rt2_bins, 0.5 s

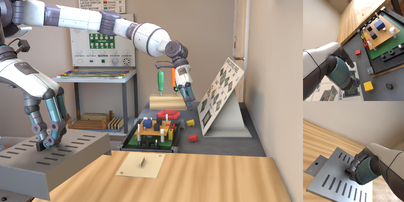R 580 -578 203, 7 -1 -100, 94 -34 7, 4, tips 21 48 153, 34 71 154, 8 73 154. L 829 206 63, 26 2 -96, -21 98 -4, 24, tips 21 -27 153, 22 -89 154, 9 -54 93. Base. Camera 910 -1203 448, -16 95 -25, 99 16 -2

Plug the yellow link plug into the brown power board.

0 128 128 128 128 128 128 255 128 128 128 128 128 128 128 128 128 138 153 97 136 123 91 203 128 128 128 128 128 128 128 128 128 128 128 128
